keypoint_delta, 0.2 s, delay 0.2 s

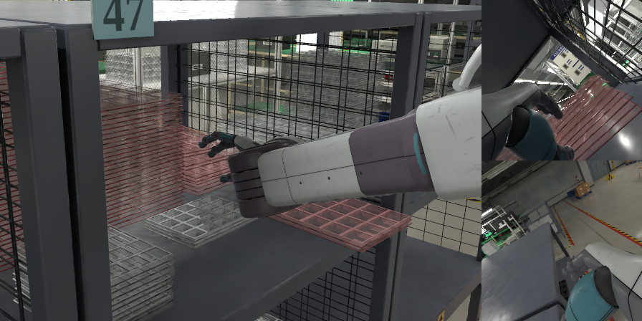R 400 -71 1180, -42 52 74, 89 9 44, 119, tips 21 -14 152, 30 130 154, 6 130 155. L -42 469 1419, -71 66 27, 48 72 -50, 72, tips 24 -39 154, 29 -117 154, 6 -145 152. Camera 1363, 1 30 96, 100 -2 0

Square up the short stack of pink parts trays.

R500500501 L504506498487483511506508492t501495499i500508501m500500500
